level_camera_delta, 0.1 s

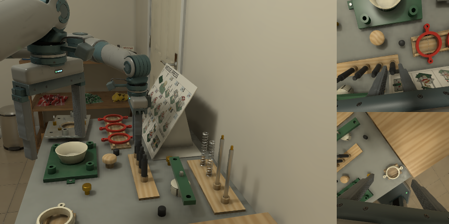R -220 279 554, 0 100 1, -51 0 -86, 114. L -90 450 925, 0 100 0, -24 0 97, 34. Base. Camera 1326, 1 35 94, 100 -4 0

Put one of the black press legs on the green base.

R500500500 L499510500500500500500 B500500500
